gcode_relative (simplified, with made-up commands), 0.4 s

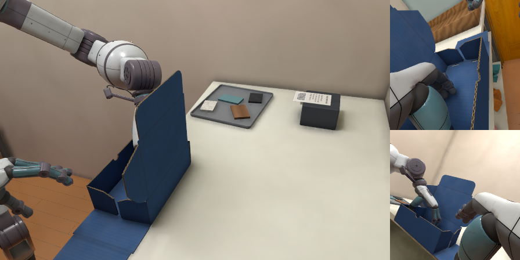R 493 188 897, 18 65 -74, 45 61 65, 119, tips 21 -14 152, 30 129 154, 6 130 154. L 499 447 822, 2 0 -100, -87 50 -1, 90, tips 19 -2 152, 30 -111 155, 5 -114 154. Base. Camera 1113 105 1370, -65 54 -53, 66 75 -5

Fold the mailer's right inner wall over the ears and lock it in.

T1 G91 G1 X18.7 Y8.0 Z-26.3 A15.5 B-4.7 C-1.1 S119.0
T2 G91 G1 X0.0 Y0.0 Z0.0 A0.0 B0.0 C0.0 S88.6
